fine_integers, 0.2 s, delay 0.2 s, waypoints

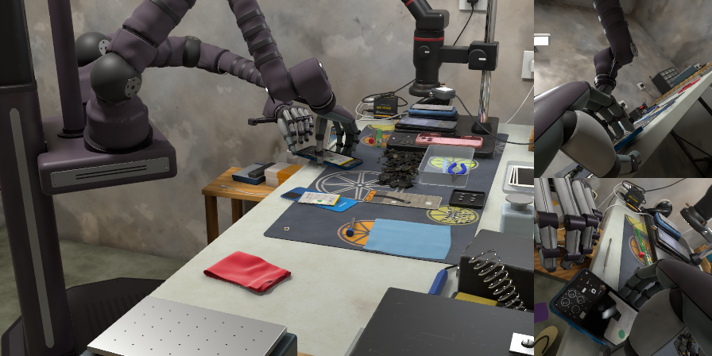R 565 -272 16, 0 0 -100, 86 51 0, 71, tips 15 0 140, 21 86 140, 4 86 140, -13 86 136, -27 84 120. L 516 -157 19, -10 -81 -57, 7 57 -82, 30, tips 15 -20 140, 21 -65 141, 4 -65 141, -13 -65 136, -27 -68 121. Camera -153 -1778 564, 32 88 -34, 94 -35 -3
56453,-27155,1609,-15555,-27267,-27,7091,1548,32,13982,2101,8623,14033,380,8624,13997,-1282,8572,13631,-2735,8438,12019,51623,-15720,1853,-1669,-27295,14253,2953,1508,-2002,13970,2128,-6452,14062,375,-6458,14068,-1258,-6494,13611,-2732,-6775,12056

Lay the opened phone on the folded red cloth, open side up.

54327,-32167,4773,-15537,-27311,-84,5671,1440,1820,13950,2076,7569,13954,391,7989,13898,-1257,8261,13607,-2738,8421,12021,53368,-10165,5149,-1607,-27284,14192,2966,1514,-1953,13938,2126,-6458,14060,376,-6464,14065,-1256,-6500,13608,-2731,-6785,12056
